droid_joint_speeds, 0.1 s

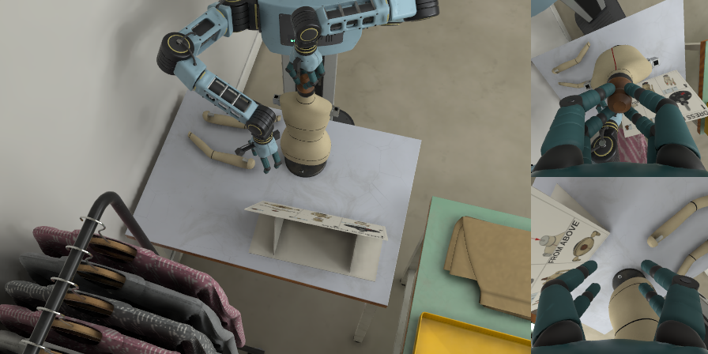R joints 114 38 -122 107 -76 70 32, 454 -151 961, 0 0 -100, -88 -48 1, 57, tips 18 -37 131, 19 36 131, -19 36 131, -19 -37 131. L joints 141 13 -99 95 -41 90 132, 335 -24 1210, 0 0 -100, 59 81 0, 11, tips 19 14 130, 19 -13 131, -19 -14 131, -19 13 131. Torso joints 714. Base. Camera 1323 -46 2531, -46 -6 -89, -1 100 -6

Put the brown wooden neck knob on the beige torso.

[0.00, 0.00, 0.00, 0.00, 0.00, 0.00, 0.00, 0.49, 0.000, 0.000, 0.000, 0.000, 0.000, 0.000, 0.000, 0.000, 0.000, 0.000, 0.000, 0.000, -0.02, 0.03, -0.02, 0.05, -0.02, -0.03, 0.00, 1.00, 0.000, 0.000, 0.000, 0.000, 0.000, 0.000, 0.000, 0.000, 0.000, 0.000, 0.000, 0.000, 0.000, 0.000, 0.000, 0.00]
